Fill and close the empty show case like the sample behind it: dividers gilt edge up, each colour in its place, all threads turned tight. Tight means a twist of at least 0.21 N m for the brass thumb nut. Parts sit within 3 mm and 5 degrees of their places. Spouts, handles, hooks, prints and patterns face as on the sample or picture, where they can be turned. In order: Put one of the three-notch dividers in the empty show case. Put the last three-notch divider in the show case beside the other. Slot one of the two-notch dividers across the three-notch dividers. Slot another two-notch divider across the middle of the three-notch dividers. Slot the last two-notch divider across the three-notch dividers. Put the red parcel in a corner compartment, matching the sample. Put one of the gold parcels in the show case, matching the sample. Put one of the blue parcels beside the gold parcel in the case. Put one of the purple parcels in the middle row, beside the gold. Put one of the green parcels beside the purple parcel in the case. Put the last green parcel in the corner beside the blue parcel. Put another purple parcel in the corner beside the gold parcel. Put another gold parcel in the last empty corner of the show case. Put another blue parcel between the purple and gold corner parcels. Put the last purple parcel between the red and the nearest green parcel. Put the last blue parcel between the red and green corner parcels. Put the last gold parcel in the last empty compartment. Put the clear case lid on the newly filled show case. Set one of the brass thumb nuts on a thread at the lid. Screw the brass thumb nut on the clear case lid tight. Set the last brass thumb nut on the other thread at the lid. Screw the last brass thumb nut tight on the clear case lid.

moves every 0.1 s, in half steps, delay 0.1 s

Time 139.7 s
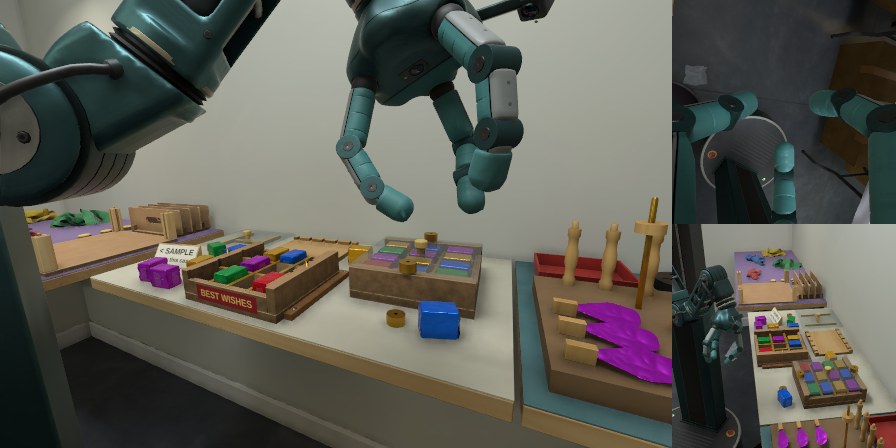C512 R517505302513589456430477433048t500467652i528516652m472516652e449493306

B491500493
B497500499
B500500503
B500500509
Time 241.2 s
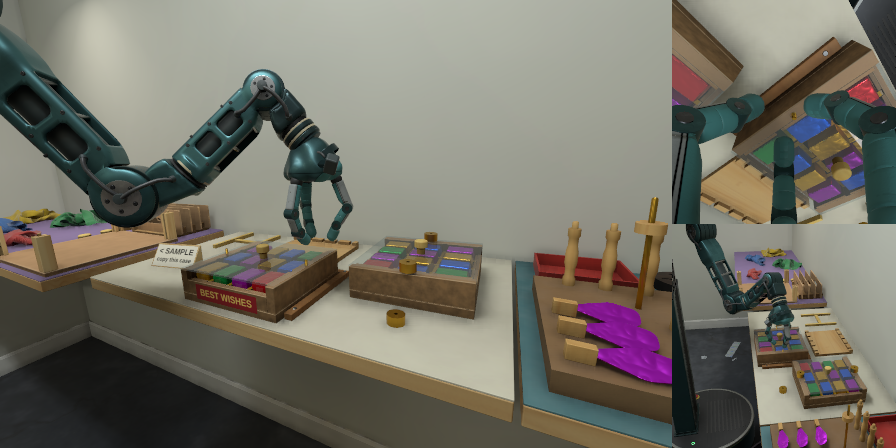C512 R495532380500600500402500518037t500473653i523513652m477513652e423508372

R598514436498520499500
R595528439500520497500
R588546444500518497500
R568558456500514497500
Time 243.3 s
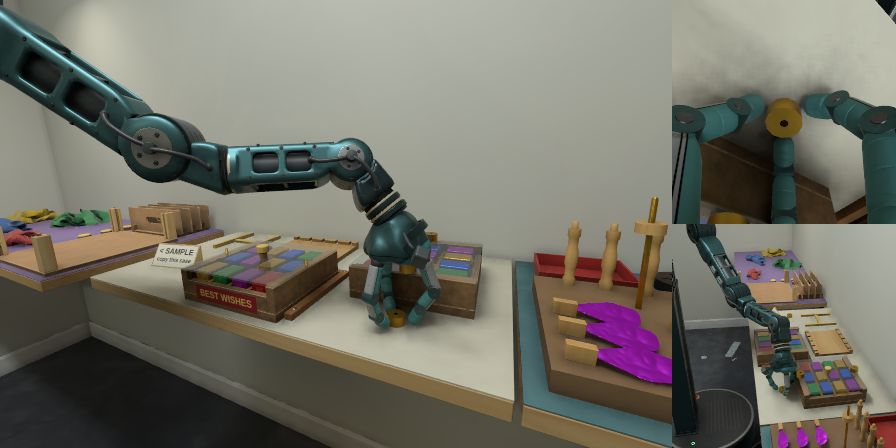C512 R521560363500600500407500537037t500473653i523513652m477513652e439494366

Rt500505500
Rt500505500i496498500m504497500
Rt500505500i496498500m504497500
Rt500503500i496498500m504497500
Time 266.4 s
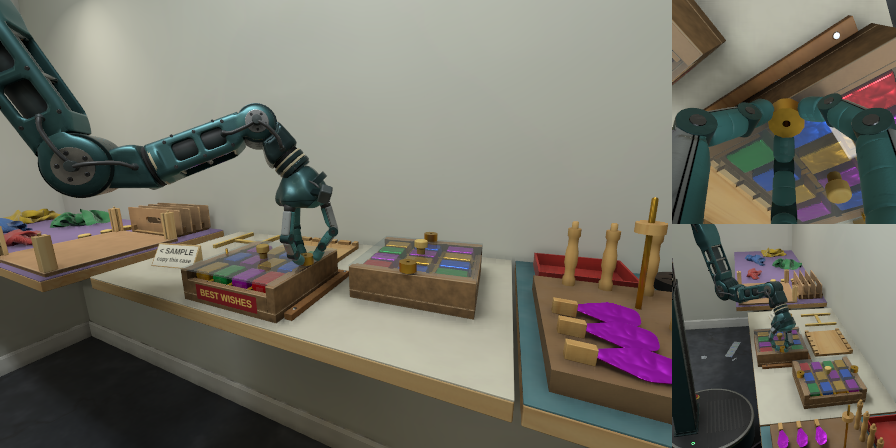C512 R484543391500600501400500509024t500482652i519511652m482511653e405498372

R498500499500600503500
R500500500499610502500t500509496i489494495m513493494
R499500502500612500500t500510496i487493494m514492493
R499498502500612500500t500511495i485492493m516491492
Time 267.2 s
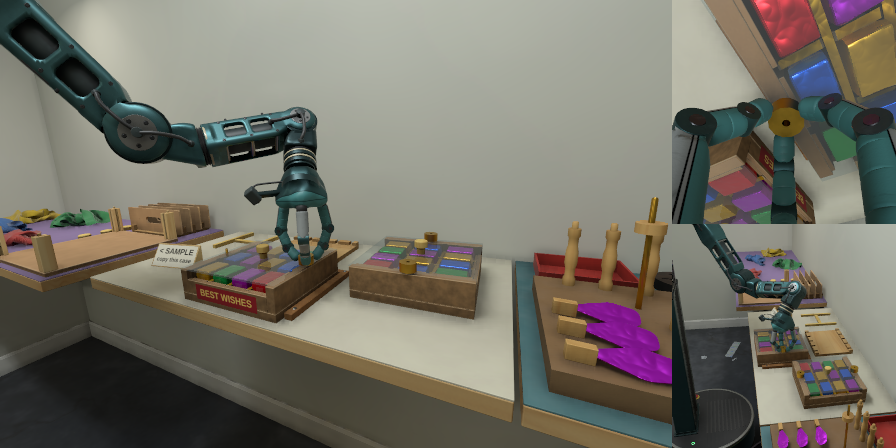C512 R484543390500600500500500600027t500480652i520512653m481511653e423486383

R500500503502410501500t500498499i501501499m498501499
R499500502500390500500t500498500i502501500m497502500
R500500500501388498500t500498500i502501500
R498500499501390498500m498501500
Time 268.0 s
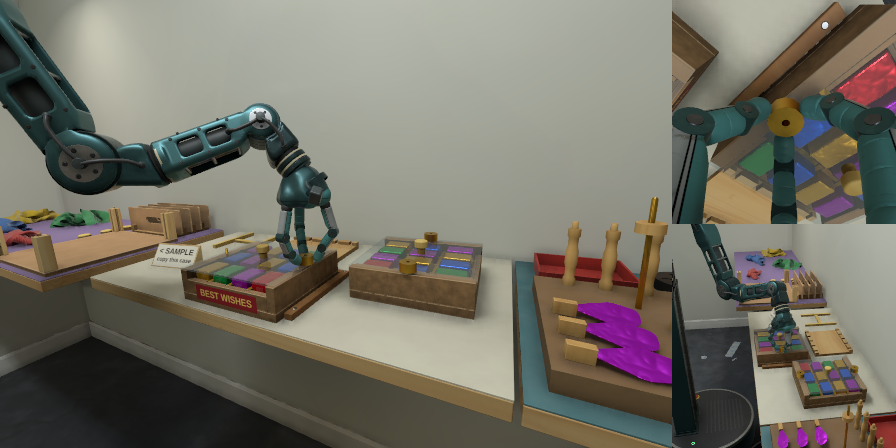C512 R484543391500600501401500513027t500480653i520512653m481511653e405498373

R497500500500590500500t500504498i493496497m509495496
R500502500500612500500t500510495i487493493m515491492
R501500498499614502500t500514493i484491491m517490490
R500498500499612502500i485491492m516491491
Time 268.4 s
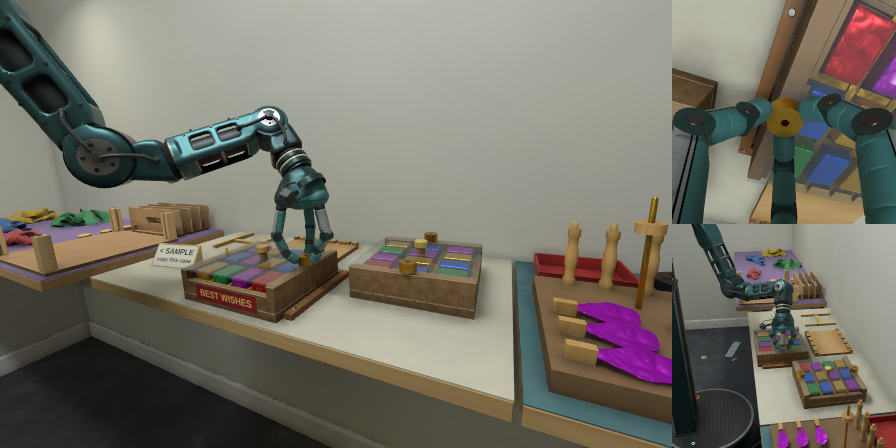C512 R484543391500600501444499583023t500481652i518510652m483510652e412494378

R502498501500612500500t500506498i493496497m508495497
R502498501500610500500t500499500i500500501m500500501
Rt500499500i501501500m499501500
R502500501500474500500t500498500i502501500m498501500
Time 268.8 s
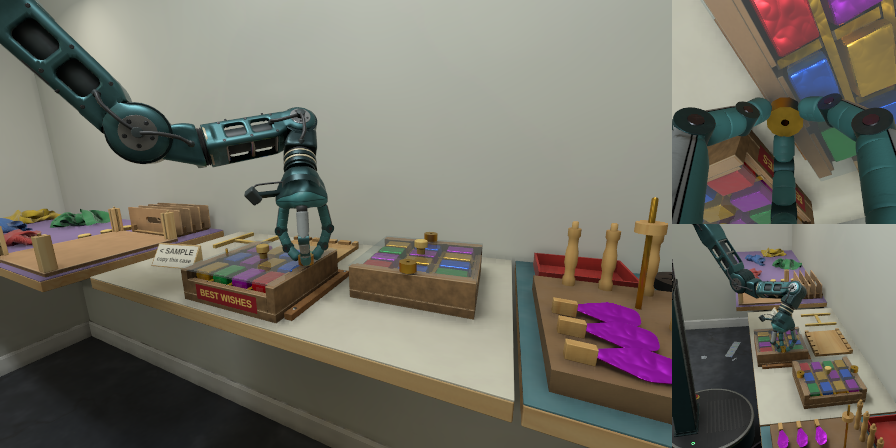C512 R484543391500600500496500600027t500479652i520512653m482511653e423486383

R500500500500410500500t500498500m498501499
R498500499500390500500t500497500i502501500m497502500
R498500499500388500500i502501500
R500500500500388500500t500498500i501501500m498501500
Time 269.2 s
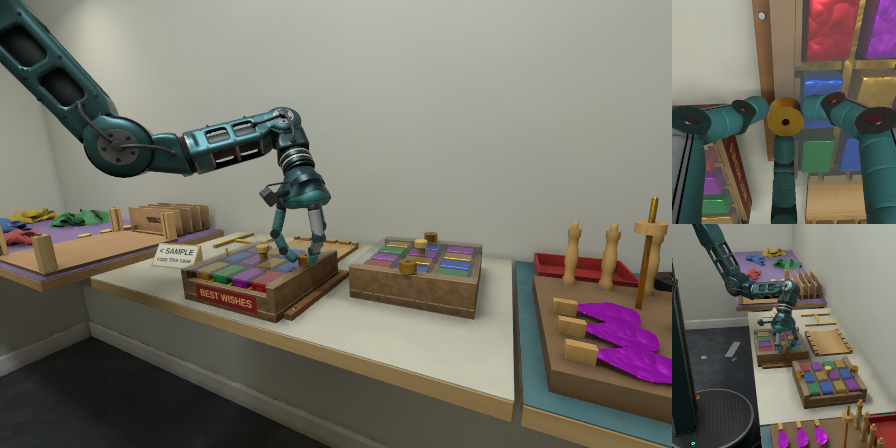C512 R484543391500600500433499574032t500476653i522513652m479512652e412494378

R500500500501388498500t500505500i496497500m504498500
R500500497501388498500
R500500497500438497500t500505500
R498500499498528499500t500501499i498499499m501499499
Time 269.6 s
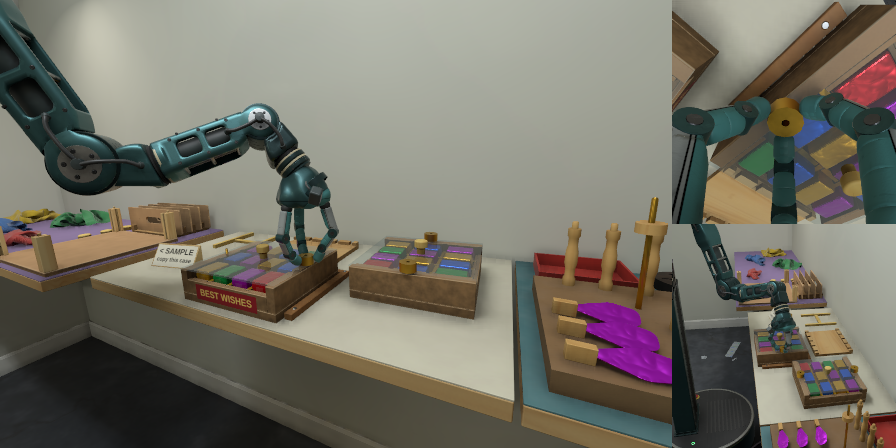C512 R484543391500600501401500517027t500479653i519511653m480511653e405498372

R500500500499590502500t500505497i493496496m509495495
R502500501500610500500t500511495i487493493m515492492
R502500501500612500500t500513494i484491492m517490491
R502498501500612500500m516491492
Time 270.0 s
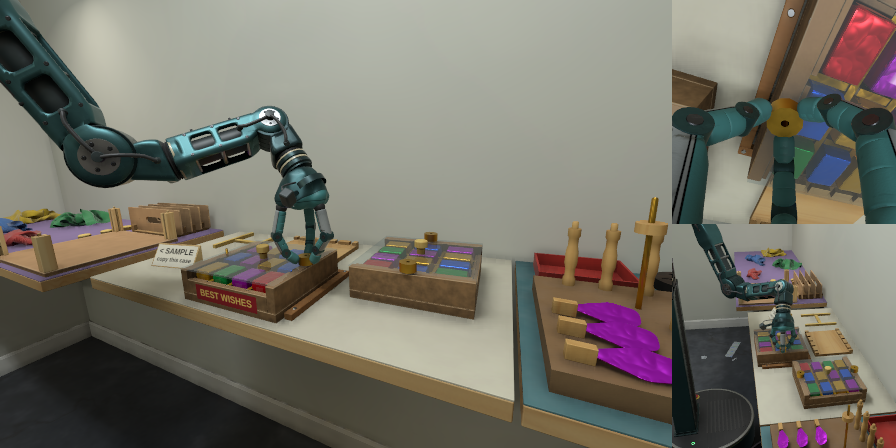C512 R484543391500600501444499583024t500481652i518510652m483510651e412494378

R502498501500612500500t500506498i492496497m508496497
R502498501499612502500t500499500i501500500m499500500
R502498501499562502500t500499500m499501500
R502498501499474502500t500498500i501501500m498501500
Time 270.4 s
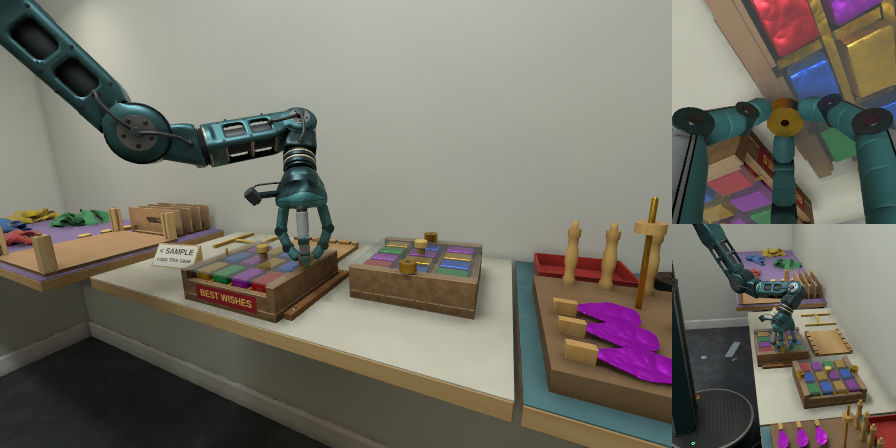C512 R484543391501600500499500600027t500479652i520512652m482511652e423486383

R500500500500412500500t500498500i501501500m498501500
R498500499500390500500m498501500
R498500499500388500500t500499500
R498500499500388500500t500498500m499501500
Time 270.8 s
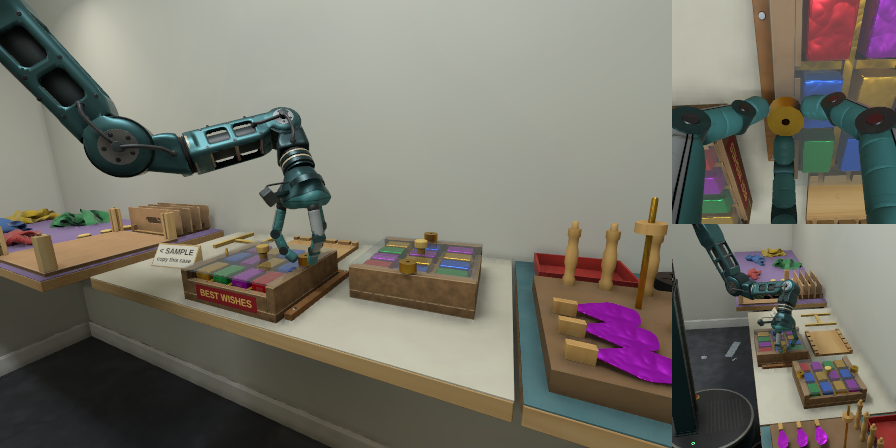C512 R484543391500600500425500566031t500477652i521512652m480512652e412494378

R500500500500388500500t500504500i496498500m503498501
R501500498500388500500
R501500498501414498500i496498500
R500500497500458497500t500501500i498499499m501499499
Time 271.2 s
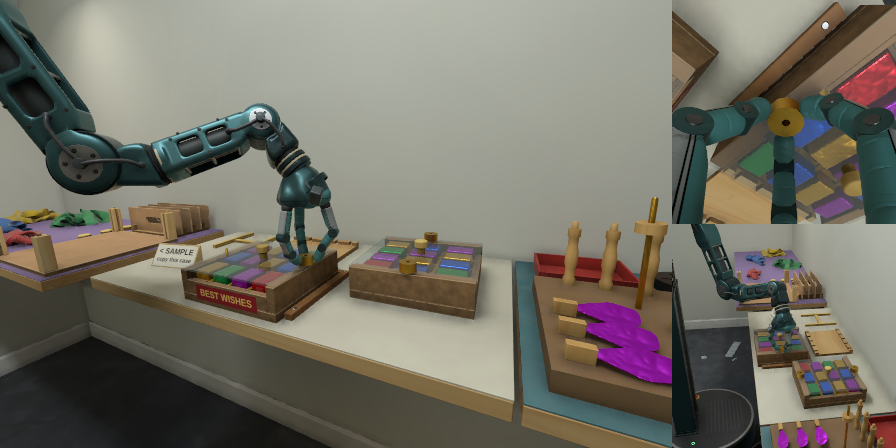C512 R484543391500600500400500506027t500480652i520511653m481511653e405498372

Rt500504498i492496496m508495496
Rt500509496i486492493m514492492
R500500500t500508496i489493494m513493493
Ri489494495m512493494
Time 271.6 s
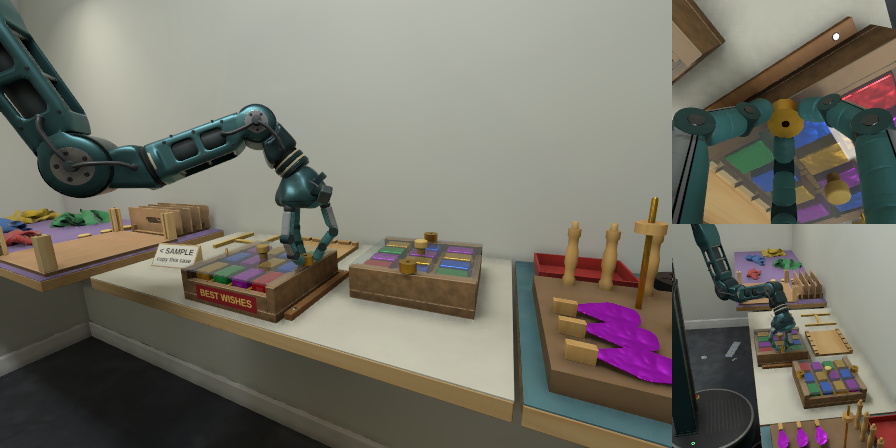C512 R484543391500600500400500502024t500481652i518510652m482511652e404499372

R500498500502508501500i489494495
R500500500502546501500i488494495m512493494
R500500500500588500500t500508497m513492494
R500498500500608500500i488493494
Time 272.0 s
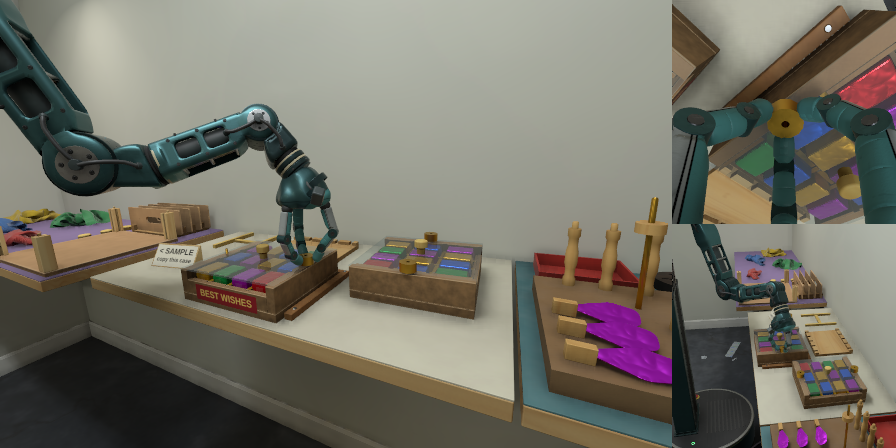C512 R484543391500600501410500543024t500481652i518510652m482511652e406497374

R499500502500612500500t500509496i486492493m515491493
R500500503500612500500t500511495i485491492m516490491
R502498501500612500500t500508496i488493494m512493494
R502498501499612502500t500503499i496498498m504498498
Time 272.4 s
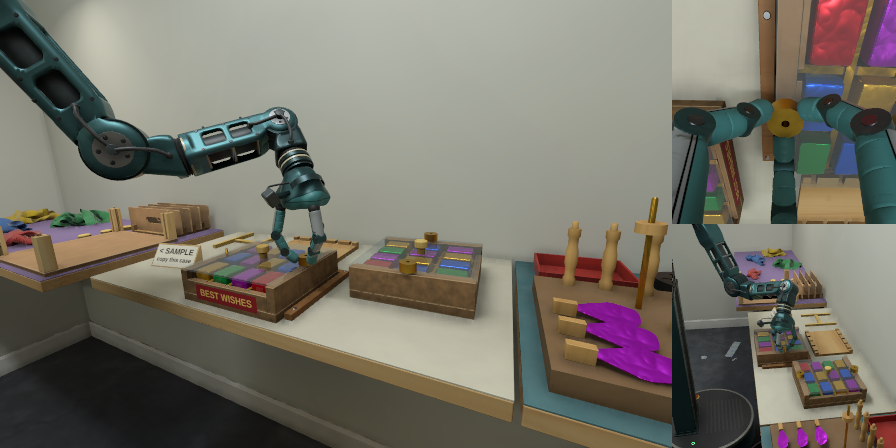C512 R484543390501600501462499593024t500481652i518510652m482510652e416491380

R502498501499598502500t500499500i501500500m499500500
R503498503500520500500t500498500m499501500
R503500503500436500500t500498500i501501500m498501500
R499500502502396501500t500498500i501500499m497502500
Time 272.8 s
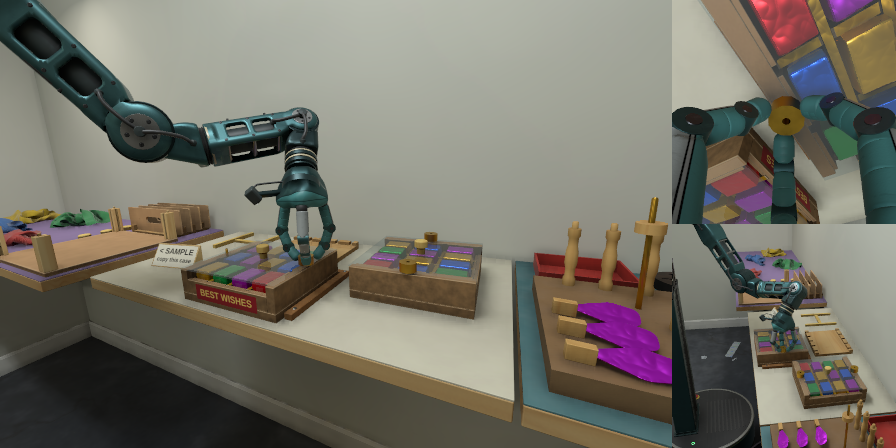C512 R484543391500600500479500598029t500478652i521512653m481511652e419489382

R497500500500386500500t500498500i501501499
R498500499501388498500
R498502499500388500500t500502500i498499500m502499500
R501502498500388500500t500504500m504498500
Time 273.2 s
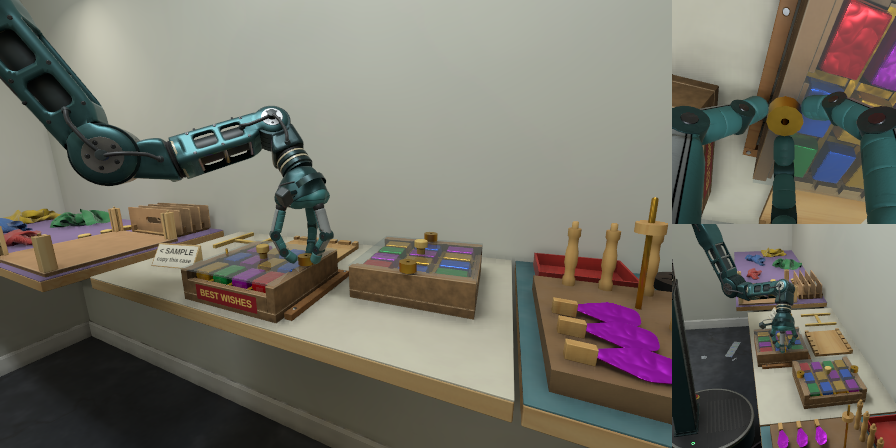C512 R484543391499600500408499540030t500478652i521512652m479512652e408496376

R501500498501404498500
R500498497501482498500t500499500i501500500m504498500
R498500499500564500500t500502499i497498499m504498498
R499502502499604502500t500507497i491495496m510494495
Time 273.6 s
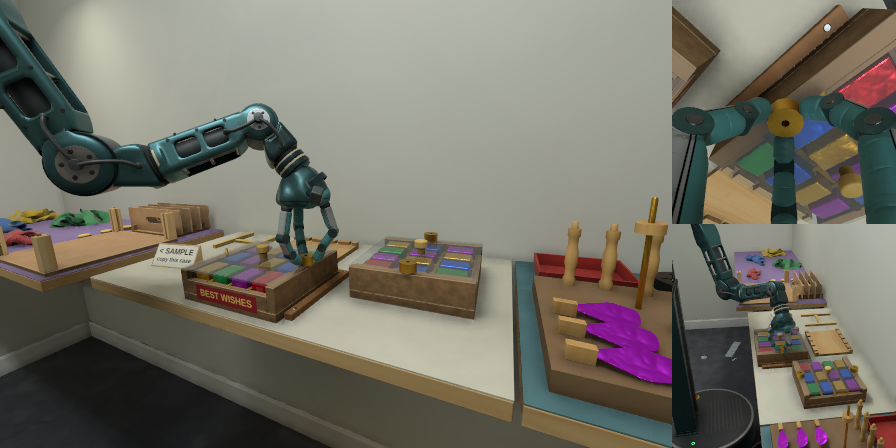C512 R484543391500600501410499543027t500479652i520511652m481511652e406497374

R502500501498612499500t500512495i486492493m514492492
R501500498498612499500t500513494i485491492m515491492
R501498498500612500500t500509496i489494495m511494495
R502498501500612500500t500502499i497498499m503498499
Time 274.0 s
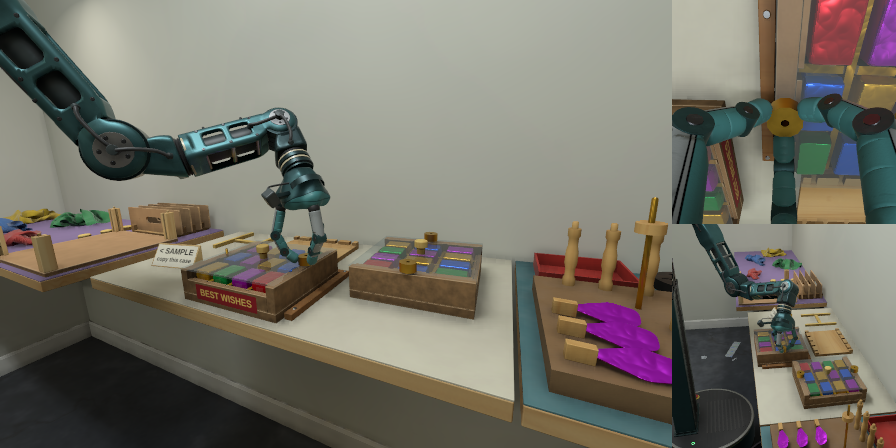C512 R484543391501600501472500596024t500480652i518511651m483510651e416491381

R502498501499598502500t500499500i501500500m499500500
R502498501499520502500t500498500i501501500m498501500
R502498501502436501500t500498500i502501500m498501500
R500500500502394501500t500498500m498501500
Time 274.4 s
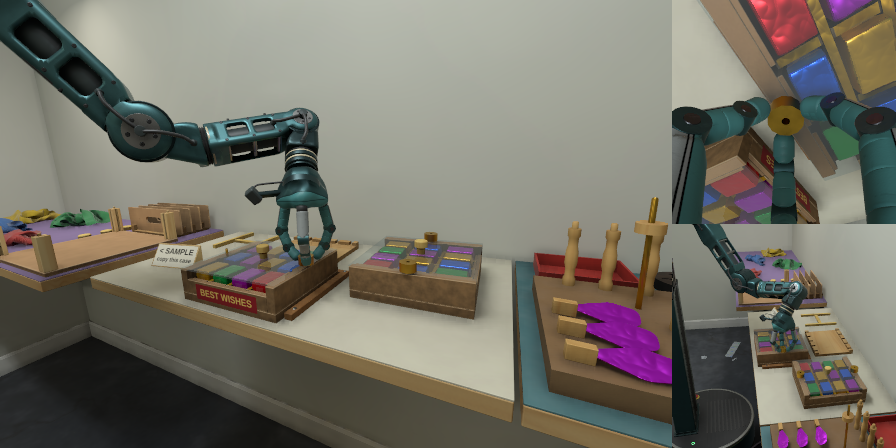C512 R484543391500600500478500598029t500477652i521512652m481511652e419489382

R498500499500388500500m498501500
R498500499501388498500t500499500
R498500499501390498500t500502501i499499501m501499501
R500500497500388500500t500504501i497498501m503498501
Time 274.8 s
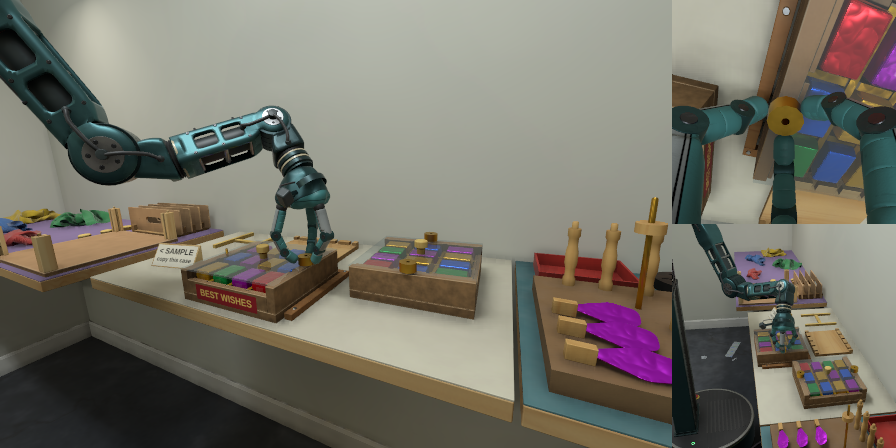C512 R484543391500600501413499550031t500477652i521512652m480512652e408496376

R501500498498404499500
R500500500500482497500t500505500i495497500m502499500
R498502499500564500500t500506499i500500499m500500499
R500502500500604500500t500504498i495497498m506497498
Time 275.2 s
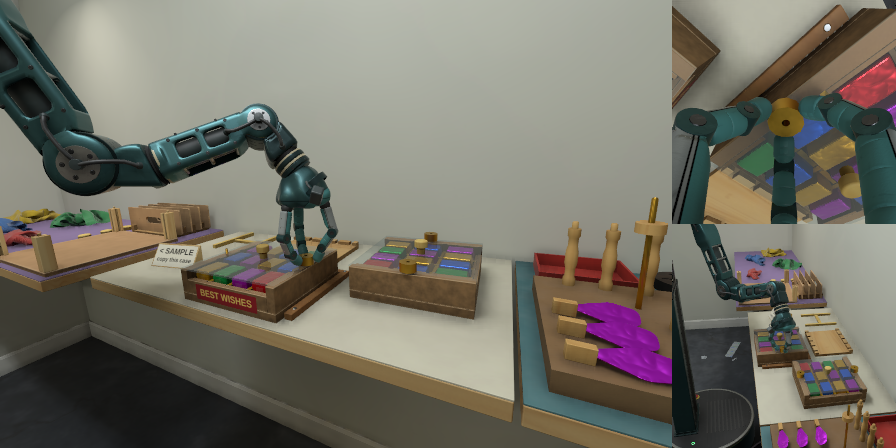C512 R484543391500600501406500534027t500480653i519511653m480511653e407497374

R499502502500612500500t500508496i490494495m512493495
R499500502500612500500t500512494i483490492m517490492
R499500502499612502500t500510495i486492493m513492493
R499500502499614502500t500503499i495497498m504498498
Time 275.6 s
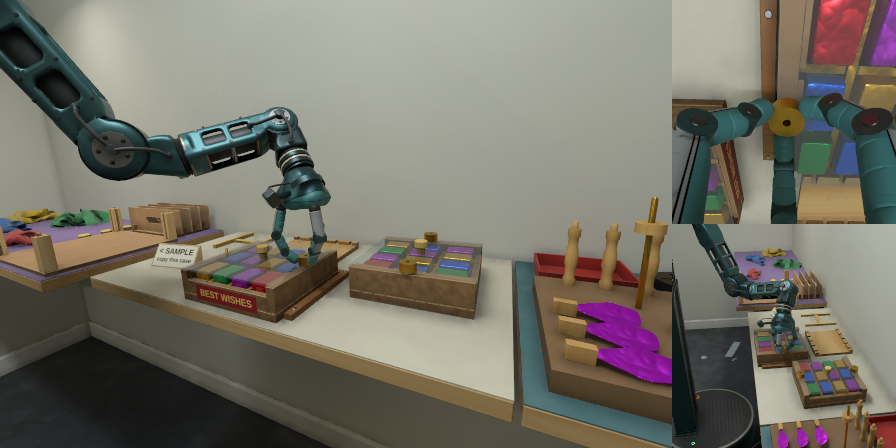C512 R484543390501600501472499596024t500481652i519511653m482510652e416491380

R500498503499596502500t500499500i501501500m498501500
R500498503499518502500t500498500i502501500m498501500
R500500503500436500500t500498500i502501500m497502500
R499500502500396500500t500498500i502501500m497502500
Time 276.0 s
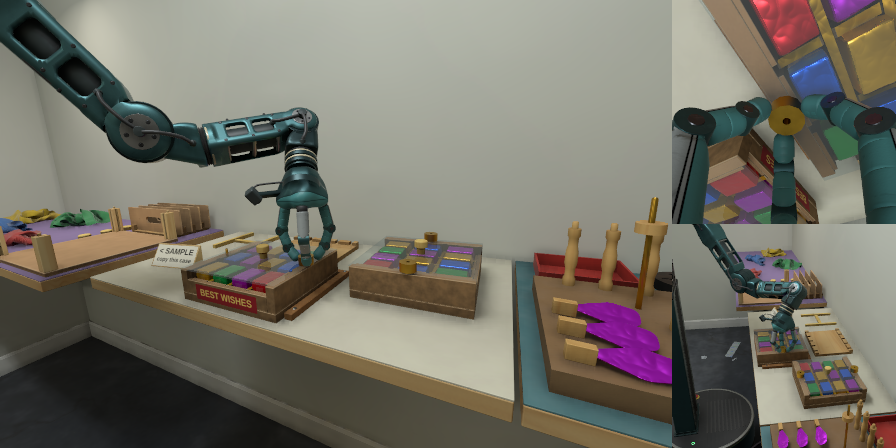C512 R484543391501600501478500598029t500479653i522512653m480511652e419489382

R497498500500390500500t500496500i503502500m496502500
R498500499500388500500m498501500
R500502497500388500500t500504500i496498500m503498500
R501500498500390500500
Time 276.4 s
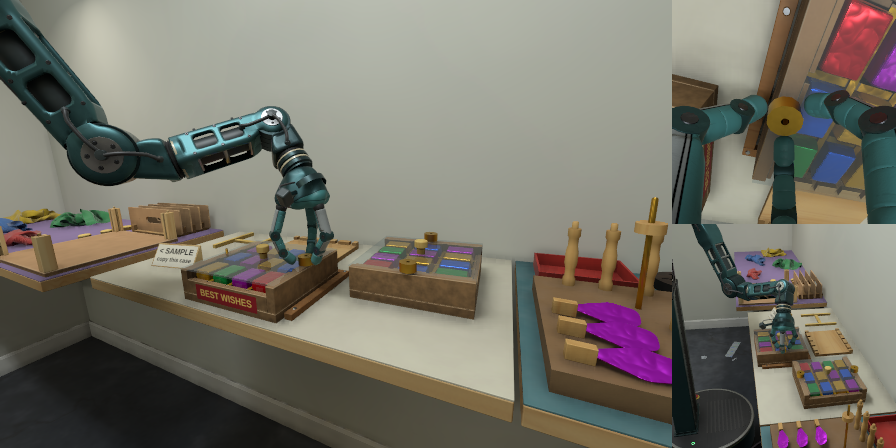C512 R484543391500600501413499549035t500476653i524514653m478513652e408496376

R500500500500396500500i494497500m504498500
R500500497500436497500t500506499i494497499m504497500
R500500497500476497500t500502499i498499499m501500500
Rt500506497i492496496m508495496
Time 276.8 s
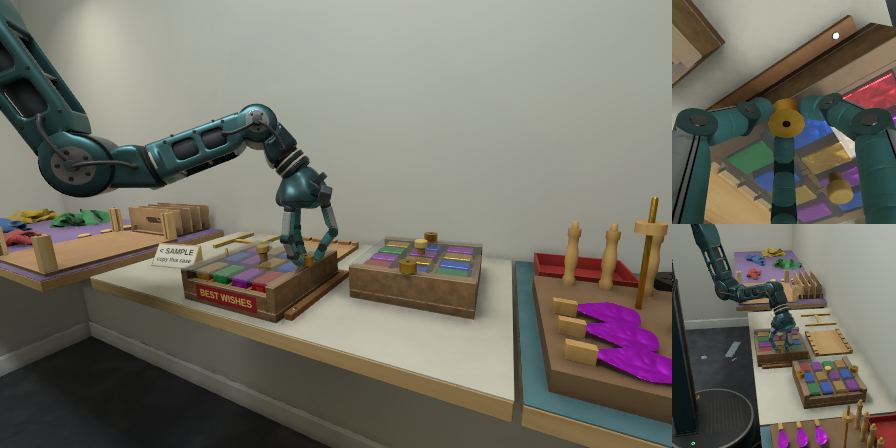C512 R484543391501600500400501501026t500481653i519511653m480512653e404499372

Rt500510496i487493494m514492493
Rt500512494i485491492m516491491
Rt500511495
Rt500511495i485492492
R496500499t500512494i483491491m517490491
Ri483491491
Ri483491491
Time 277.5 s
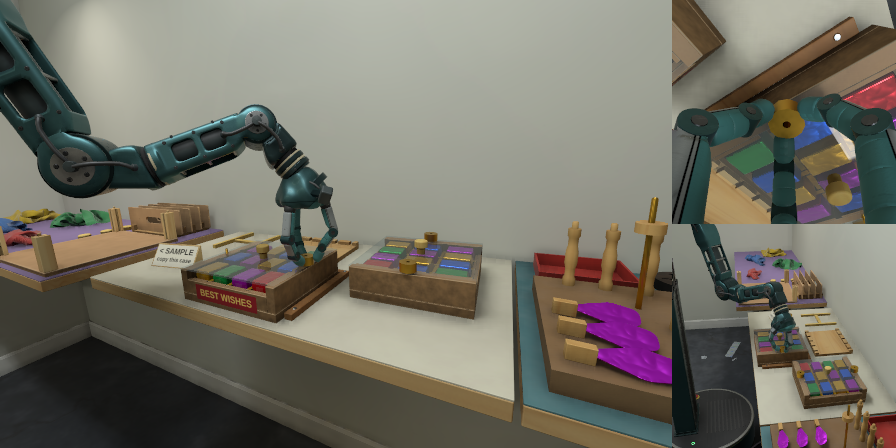C512 R484543391501600500400501501024t500482652i518511652m481511652e404499372

Ri483491491
hold
R496500499500526503500
R496500499500570503500
R496500499500600500500i483492492
R497500500500610500500
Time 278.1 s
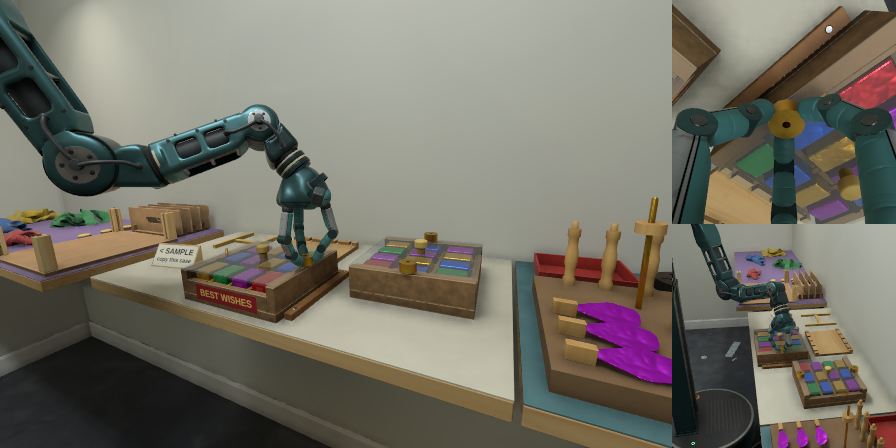C512 R484543391500600501406500534024t500482652i518511652m481511652e407497375

R496500502500614500500i483492492
R497500503499614502500i483492492
R499500504499614502500t500506497i491496496m509495496
R499500504499614502500t500500501i499500500m501500500
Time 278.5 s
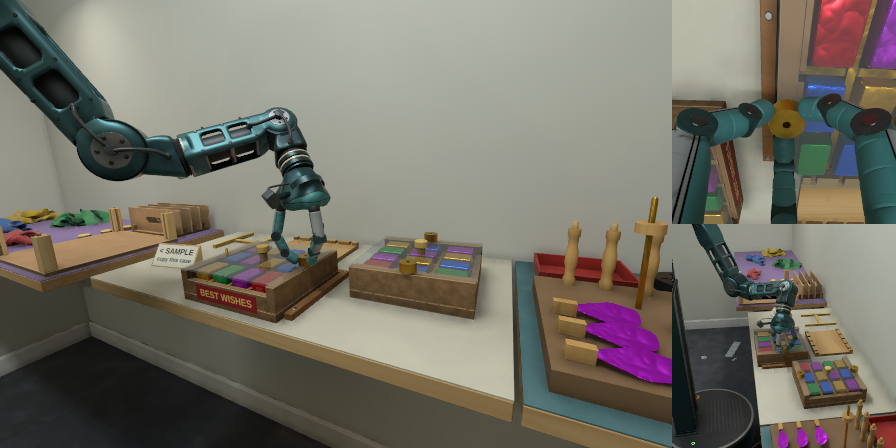C512 R484543390500600501461499592024t500482652i518511652m481511652e418490381

R500498503497564500500t500499500i501500500m499501500
R502498504499474502500t500499500i501501500m498501500
R500500503500412500500t500498499i501501499
R499500502501392498500t500498499i502501499m497502500
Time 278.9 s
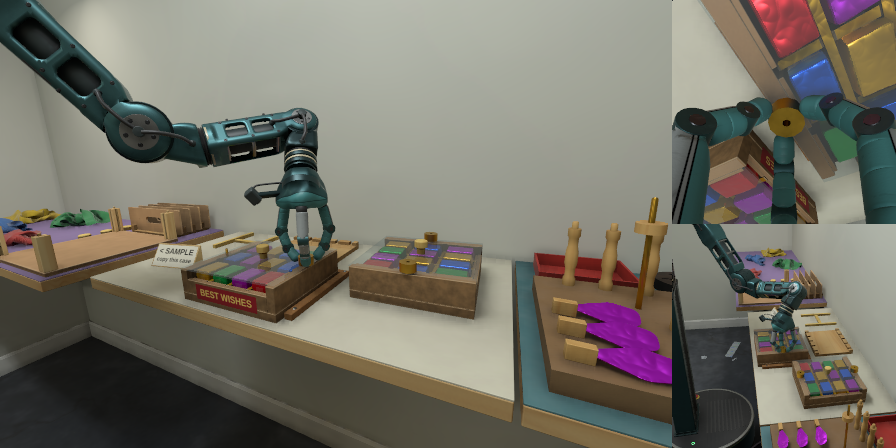C512 R484543391500600500477500597028t500479653i521512653m480512652e418490381

R498500499500390500500t500498499i503502500m498501500
R498500499500388500500t500498499i502501500
R500500500500388500500t500504500i496498500m504498500
R501500498501390498500t500503501i496498500
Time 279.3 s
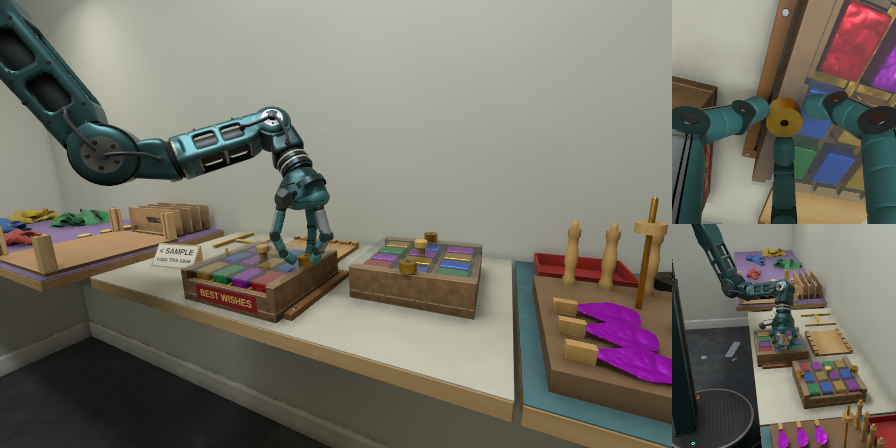C512 R484543391499600501413499549033t500477652i523513652m478513652e407497375

R501500498500438497500i496498500
R498500499498526499500t500498500i499499500m504498500
R497500500500590500500t500503498i496498498m504498498
R500500500500612500500t500509496i491495495m510494495
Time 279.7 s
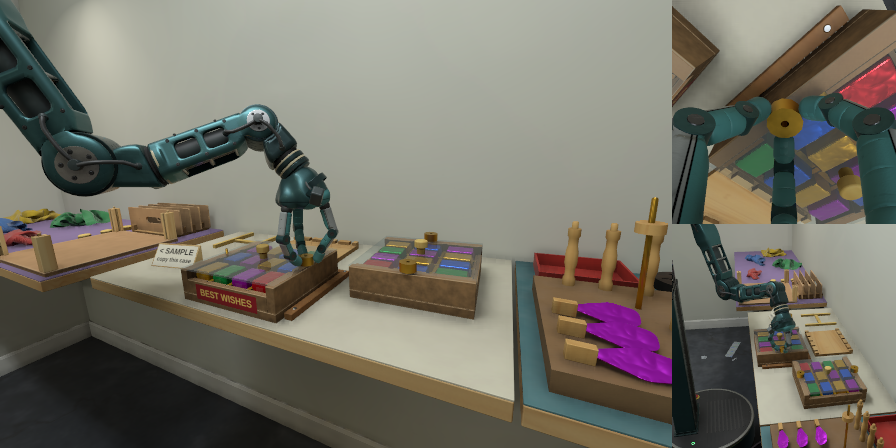C512 R484543391500600501406500534028t500478653i519511652m481511653e407497375

R503500500500614500500t500515494i485491492m514492492
R503500500500612500500m515491492
R500498500500610500500t500506498i493496497m507496497
R502498501499612502500t500499500i500500501m500500501
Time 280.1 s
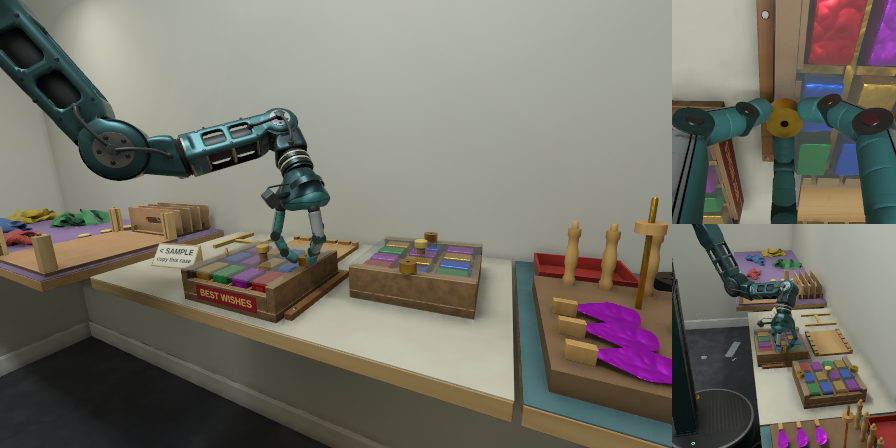C512 R484544391501600501462499593024t500480652i518510651m482510652e418490381

R503498500499562502500t500498500i501501500m499501500
R501498498500474500500t500497500i502501500m498501500
R500500500500410500500t500497500i501501499m498501500
R497500500500390500500m498501500
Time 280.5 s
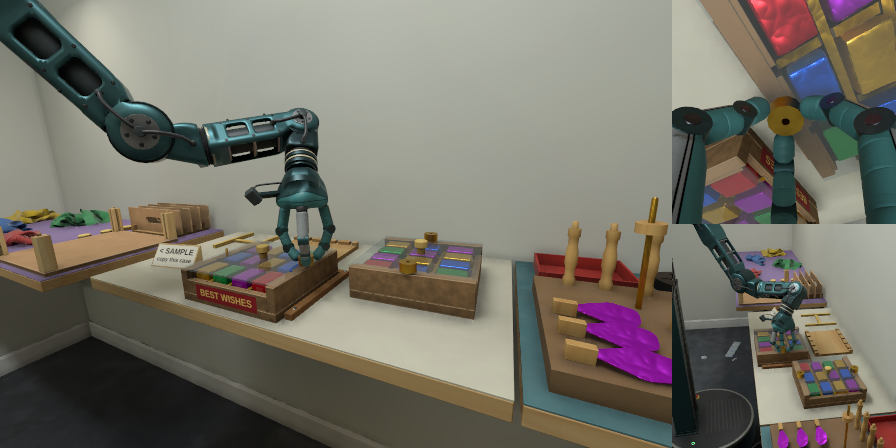C512 R484543391500600500468500595030t500477652i521512652m480511652e418490381

R498500499500388500500
R498500499500388500500m498501500
R500500500501388498500t500505500i498499501m504498500
R501500498501390498500
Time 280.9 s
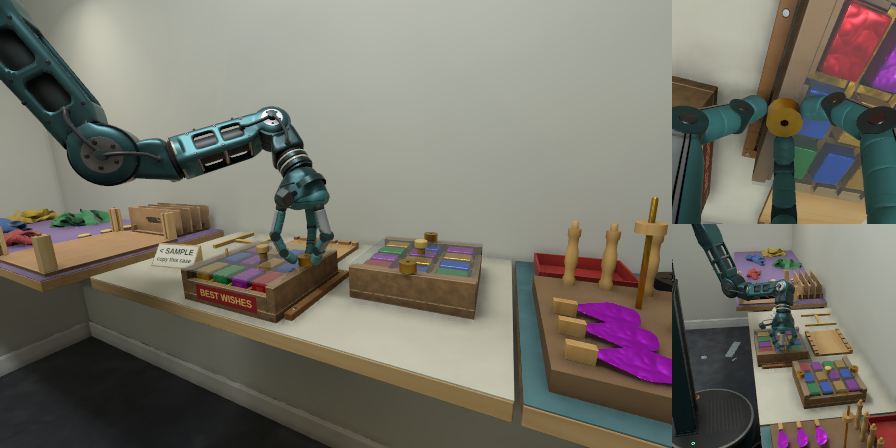C512 R484543391499600500413499549032t500476652i521512652m479512652e407497375

R501500498500438497500t500505500i497498501
R498500499498526499500t500501500i499500500m501500500
R498502499499590502500t500504498i493496497m507496497
R500502500500610500500t500510496i488493494m514492493
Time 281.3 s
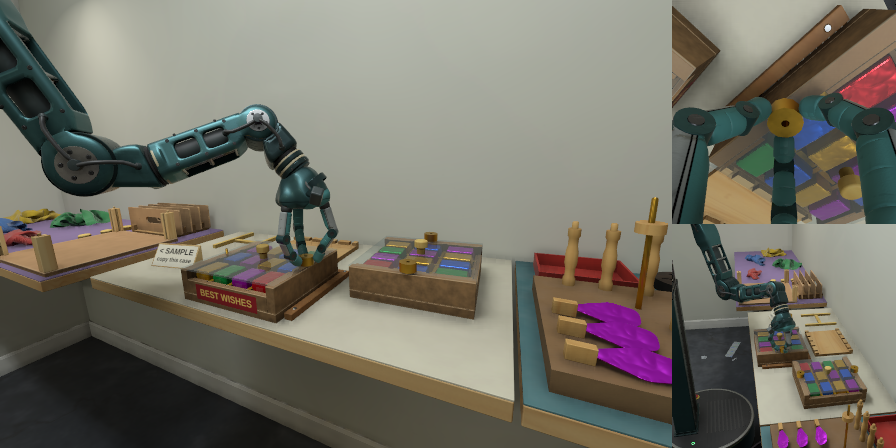C512 R484543391500600501410500544026t500479653i519511652m481511653e407497375

R500500500500612500500t500513493i484491491m518490490
R500500500500612500500t500513494i485492492
R502498501500612500500t500506497i493496496m508495496
R502498501500612500500t500499501i500500501m500500501
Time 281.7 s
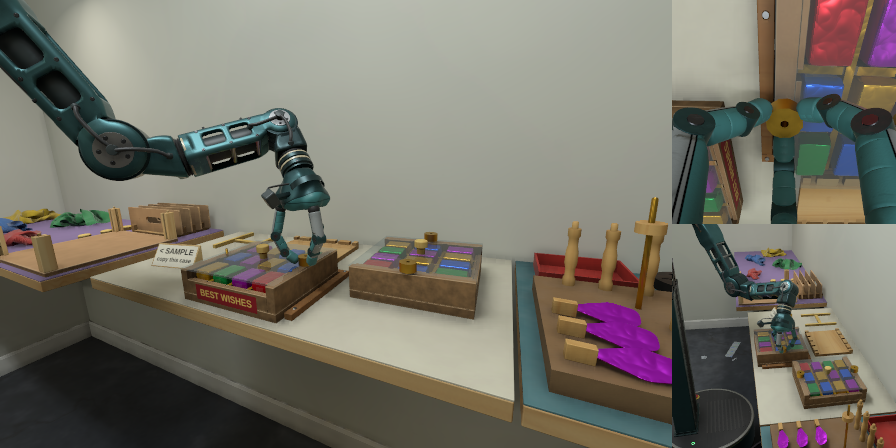C512 R484544391501600501462499593023t500480652i518510651m482510652e418490381

R500498500499562502500t500498500i501501500m499501500
R502498501499472502500t500498500i502501500m498501500
R500500500500410500500t500498500i502501500m498501500
R498500499501390498500t500497500i502501500m497502500
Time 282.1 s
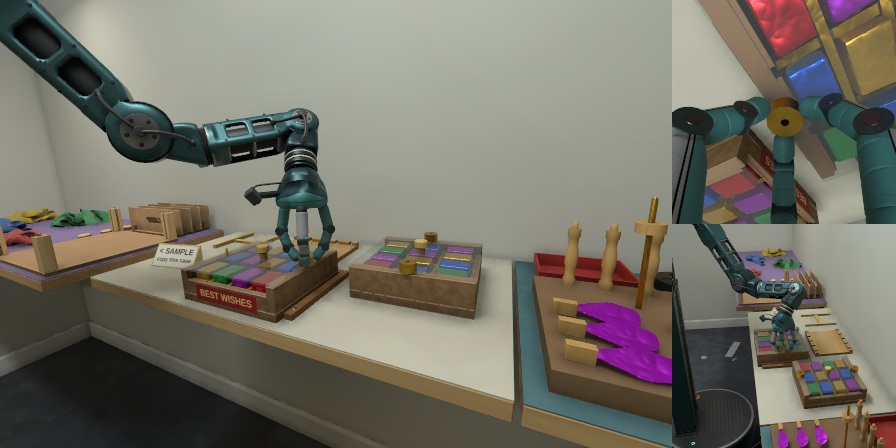C512 R484543391500600500468500595029t500477652i521512652m481511652e418490381

R498500499500388500500i502501500
R500500500500388500500t500498500i501501500
R500500500501390498500t500505500i496498500m504498500
R500500497501390498500t500505500i496498500
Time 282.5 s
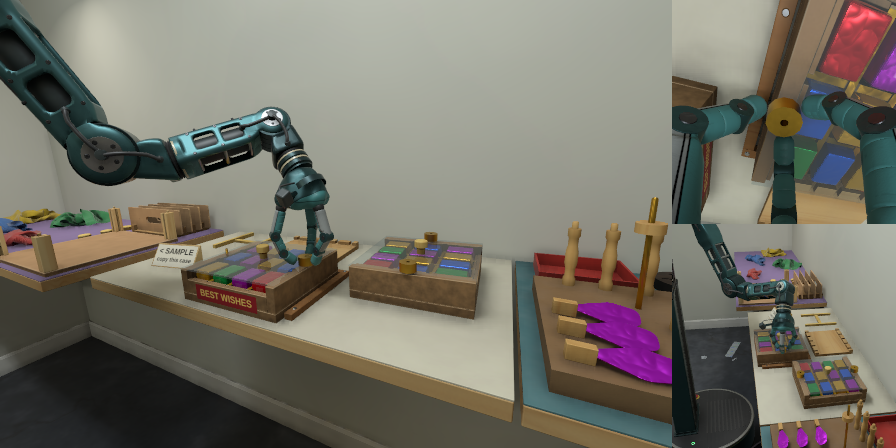C512 R484543391499600501413499549034t500475652i522513652m478513652e407497375

R500500497500414497500t500505500i496498500
R501500498500458497500t500501500i499500500m501500500
R500500500500488500500t500504498i494497497m507496496
Rt500508497i489494495m513493494
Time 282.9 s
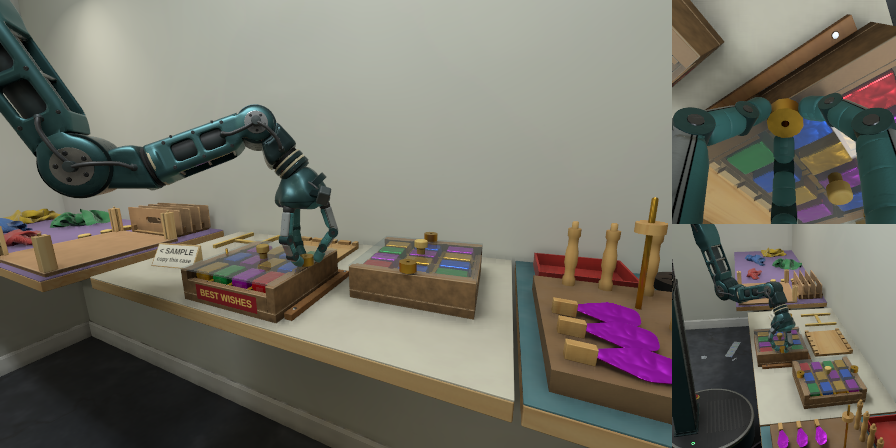C512 R484543391500600501400500501027t500479653i519511653m481511653e404499372

Rt500509496i488493494m513493493
R498500499500526500500t500507497i489494495m511494495
R498500499499570502500i490495495
R498500499499600502500i491495496
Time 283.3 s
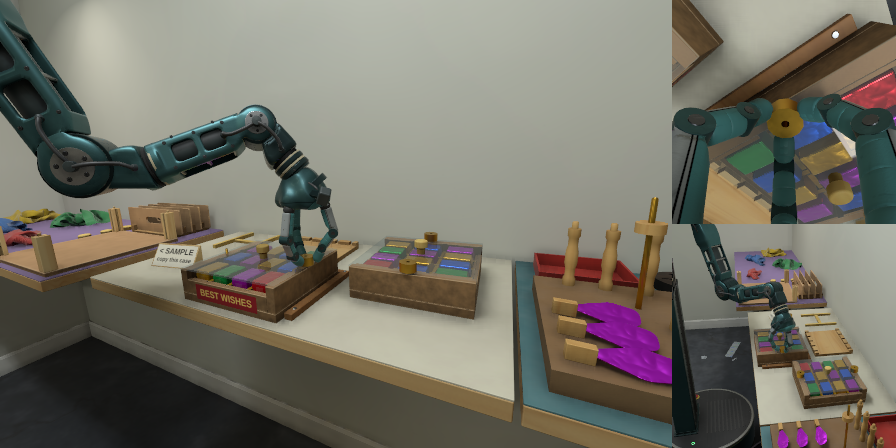C512 R484543391500600501403500525024t500480652i518510652m482511652e405498373

R500500500500610500500i490495496m511494495
R500500500500612500500t500508496i489494495m512493494
R500498500500614500500t500509496i488493494m514492493
R502498501500612500500t500505498i494497497m507496497
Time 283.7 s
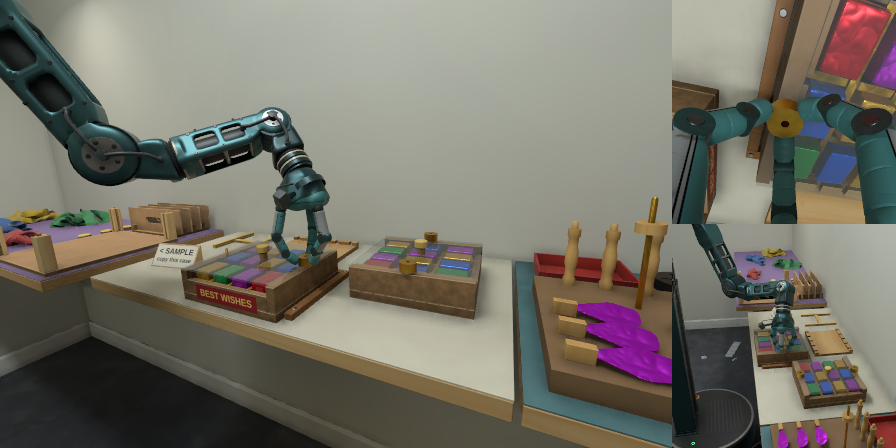C512 R484544391500600501444499583024t500481652i518510652m482511652e415492380

R500500503500610500500t500500501i499500500m501500500
R502498501499562502500t500499500i501500500m499501500
R502498501499474502500t500498500i501501500m498501500
R502500501500410500500t500498500i501501500m498501500
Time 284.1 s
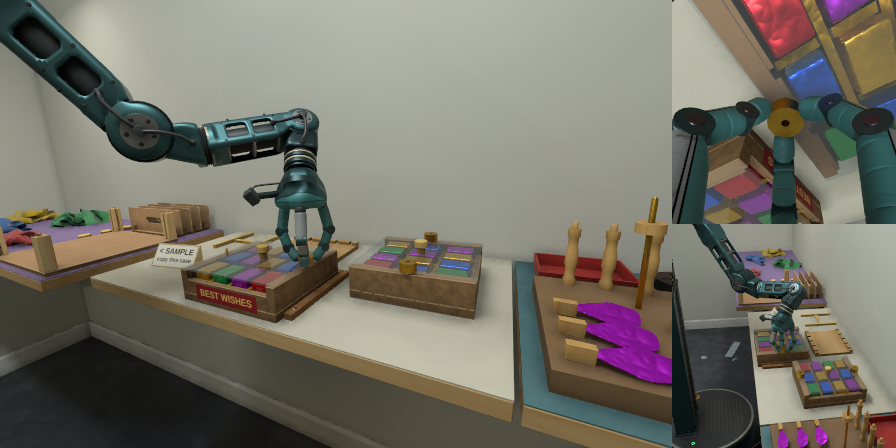C512 R484543391500600500488500599028t500479652i520512653m481511652e421488382

R497500500501390498500t500497500i502501500m497502500
R498500499501388498500m498501500
R498500499500388500500t500498500
R500500500500388500500t500505500i496497500m504498500
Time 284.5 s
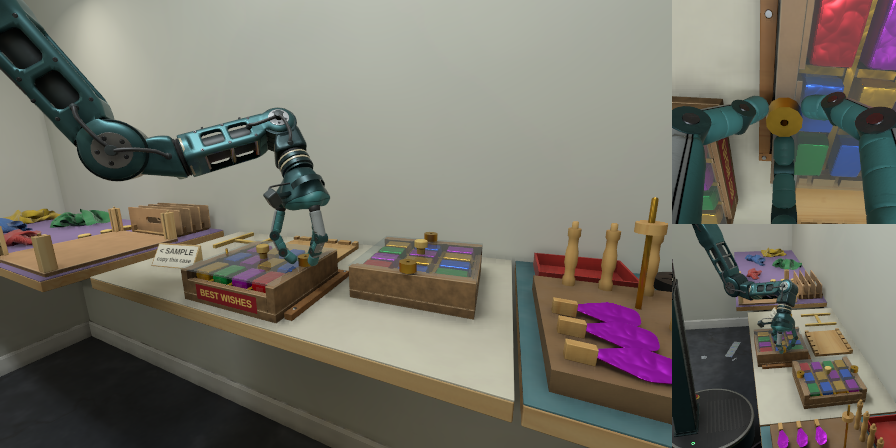C512 R484543391500600501419499558033t500476652i522513653m478512652e409496376

R501500498500388500500t500505500
R501500498500438497500t500505500
R498500499501528498500t500501500i499499500m501500500
R497502500500590500500t500504498i494496497m506496497
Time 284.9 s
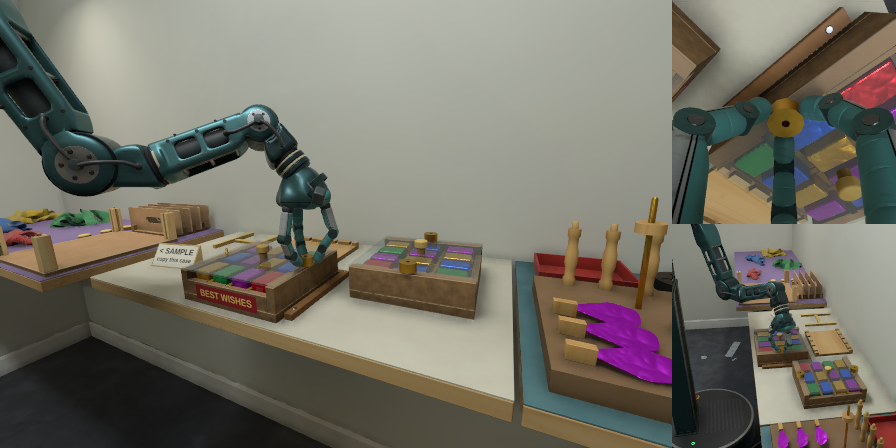C512 R484543391500600501403500525027t500479653i519511653m480511653e405498373

R500502500499610502500t500509496i489494494m512493494
R500500500499612502500t500512495i486492493m514492493
R502498501500612500500t500511495
R502498501498612499500t500505498i494496497m506496497
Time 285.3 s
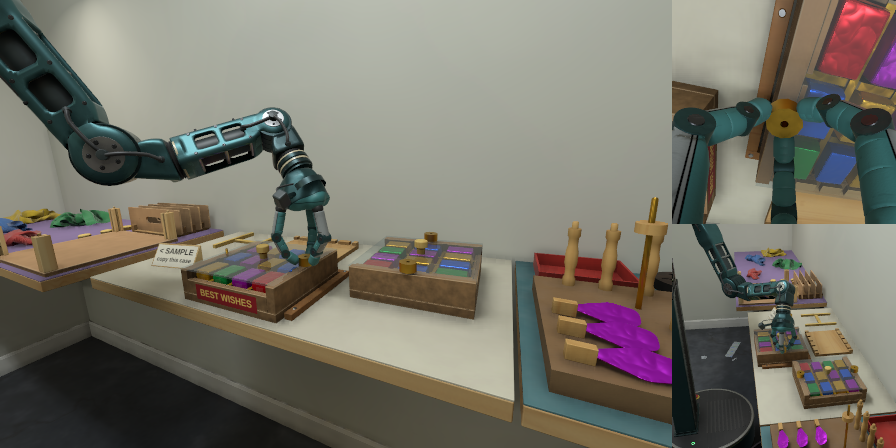C512 R484544391500600501444499583024t500480652i518510652m482510652e415492380

R502498501500612500500t500499500i500500501m499500500
R502498501500566500500t500498500i501501500m499501500
R503498500499488502500t500498500i502501500m498501500
R500500500500432500500t500498500i501501499m498501500
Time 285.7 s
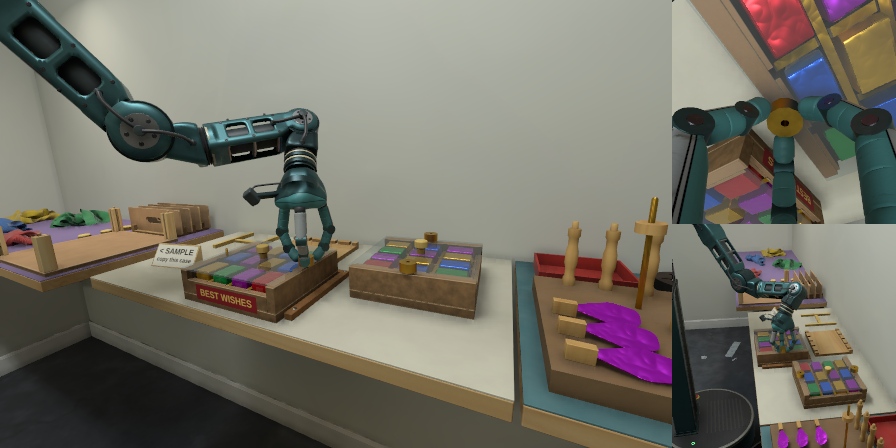C512 R484543391501600500499500600028t500478653i520511653m481511652e422487382

R498500499500412500500t500497500i502501499m497502500
R498500499500410500500m498501500
R500500500500412500500t500498500
R500500500500412500500t500505500i497498501m503498501
